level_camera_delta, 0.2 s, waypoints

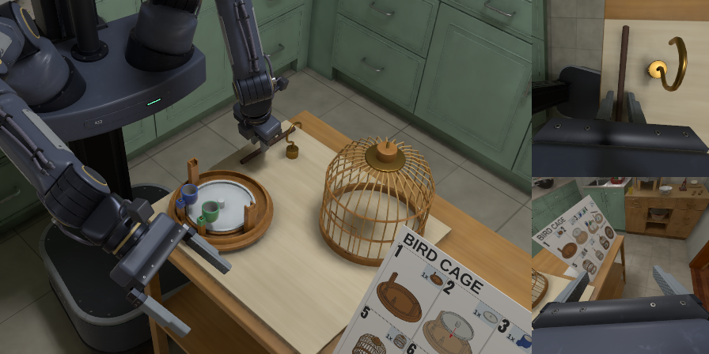R -66 801 562, 78 50 -38, -43 0 -90, 110. L 19 1068 1185, 9 96 28, 70 14 -70, 22. Base. Camera 1115, 2 71 71, 100 -3 0

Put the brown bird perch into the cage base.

R500500500 L502517504500500500500 B500500500
